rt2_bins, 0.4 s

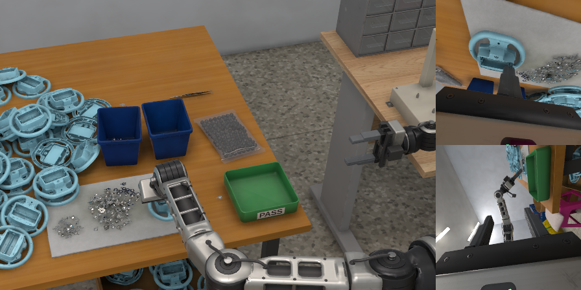R 488 71 136, 0 100 0, 1 0 -100, 60. L 544 538 46, 54 -1 -84, 1 100 0, 0. Camera -650 806 1304, 71 -24 -66, -30 -95 3

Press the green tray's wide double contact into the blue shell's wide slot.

0 128 128 128 128 128 128 115 127 128 123 128 128 128 255
